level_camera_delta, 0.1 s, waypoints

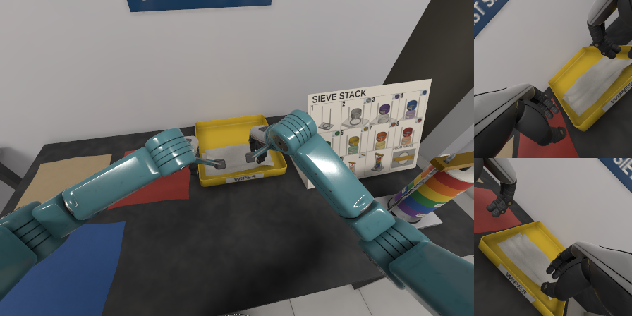R 60 446 410, -2 100 8, -28 -8 96, 18, tips 15 30 124, 21 63 125, 4 63 125. L -121 446 369, -2 100 9, 15 9 -99, 30, tips 15 -25 124, 21 -69 126, 4 -69 126. Base. Head 0 48. Camera 1352, 0 74 67, 100 0 0

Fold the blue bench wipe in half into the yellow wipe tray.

R499500499500502500500t500499500i500500500 L499500500500501500499t500500500i500501500m500500500 B494520506 E498500
